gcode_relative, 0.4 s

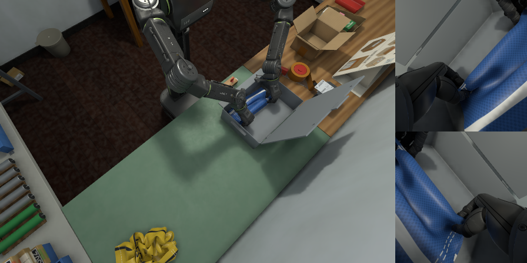R 591 -72 24, -3 0 -100, 98 21 -3, 4, tips 13 22 105, 19 39 105, 2 39 106, -10 39 102, -23 40 92. L 594 116 25, -3 0 -100, -98 21 3, 4, tips 13 -27 104, 18 -45 105, 3 -44 104, -11 -40 103, -23 -40 92. Base. Camera 724 -534 951, -26 23 -94, 67 74 -1

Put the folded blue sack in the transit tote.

T1 G91 G1 X1.0 Y0.0 Z-0.7 A0.0 B0.0 C0.0 S0.0
T2 G91 G1 X1.4 Y-0.7 Z-0.8 A-0.2 B-0.3 C0.0 S0.0
